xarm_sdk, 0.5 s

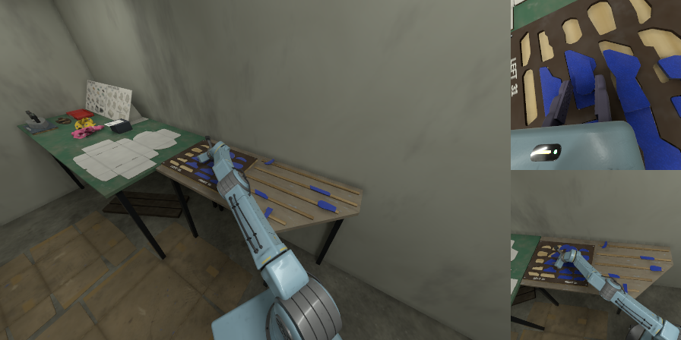R 937 34 46, 79 32 -53, 37 -93 -1, 36. Head -26 38. Camera 18 146 619, 71 -35 -62, -44 -90 0
arm.set_servo_cartesian([937.0, 34.3, 46.2, -179.0, -58.2, 21.1])
arm.set_gripper_position(419)
head.move(-26.1, 38.0)

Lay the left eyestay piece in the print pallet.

arm.set_servo_cartesian([850.6, 5.8, 66.9, -186.5, -46.7, 42.7])
arm.set_gripper_position(404)
